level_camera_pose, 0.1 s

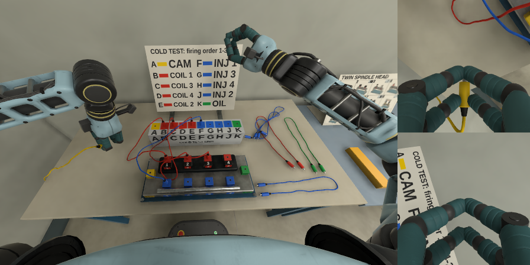R 100 144 459, -63 -10 77, 34 -93 16, 0, tips 19 -4 129, 19 6 130, -19 5 130, -19 -5 130. L -293 356 240, -38 93 -2, 71 27 -65, 0, tips 19 5 130, 19 -6 130, -19 -10 131, -19 12 131. Base. Head -2 52. Camera 1415, 0 79 61, 100 0 0
R525536365437490577534407516000t500500500i500500500m500500500r500500500 L427589310462593498571527435000t500500500i500500500m500500500r500500500 B500500500 E500500

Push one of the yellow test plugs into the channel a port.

Rt500526482i500460466m500462466r500538466 L429590310463593497569526432000t500490495i500515492m500518491r500482492
